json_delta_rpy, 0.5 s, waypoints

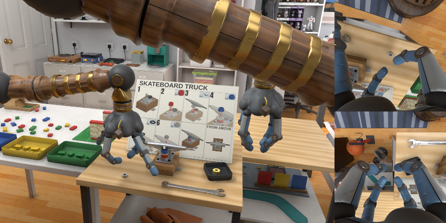R 568 -513 160, 0 0 -100, 68 73 0, 36, tips 0 -27 179, 28 0 179, 0 28 179, -28 0 178. L 504 -96 66, 0 0 -100, -89 46 0, 26, tips 0 23 162, 145 0 159, 0 -23 162, -146 0 158. Base. Camera -274 -456 543, 91 25 -34, 27 -96 2

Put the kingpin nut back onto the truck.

{"right": {"position": {"x": -0.1, "y": 0.2, "z": -0.2}, "grip": 0.19, "thumb": {"thumb_x": 0.0, "thumb_y": -0.1, "thumb_z": 0.0}, "index": {"index_x": -0.6, "index_y": 0.0, "index_z": 0.0}, "middle": {"middle_x": 0.0, "middle_y": 1.0, "middle_z": -0.1}, "ring": {"ring_x": -0.3, "ring_y": 0.0, "ring_z": 0.1}}, "left": {"position": {"x": 1.5, "y": 1.5, "z": -62.6}, "rotation": {"roll": -0.1, "pitch": -0.2, "yaw": 0.8}, "grip": 0.14, "thumb": {"thumb_x": 0.0, "thumb_y": -0.7, "thumb_z": 0.2}, "index": {"index_x": 2.5, "index_y": 0.0, "index_z": -1.8}, "middle": {"middle_x": 0.1, "middle_y": -0.1, "middle_z": -0.1}, "ring": {"ring_x": -0.1, "ring_y": 0.0, "ring_z": -0.1}}, "base": {"forward": 0.1, "left": -0.1, "turn_left": 0.0}}
